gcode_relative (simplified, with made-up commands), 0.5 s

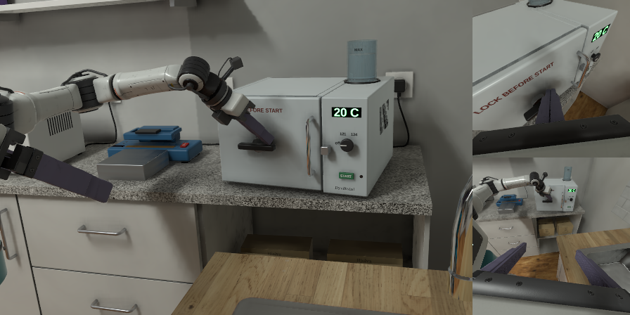R 339 -33 273, 24 79 -56, 92 -36 -12, 128. L 527 615 150, 55 46 -70, 65 -76 1, 0. Camera 652 -550 445, -17 95 -28, 99 15 -7

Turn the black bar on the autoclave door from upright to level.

T2 G91 G1 X-2.3 Y-3.3 Z3.6 A0.0 B0.0 C0.0 S5.0
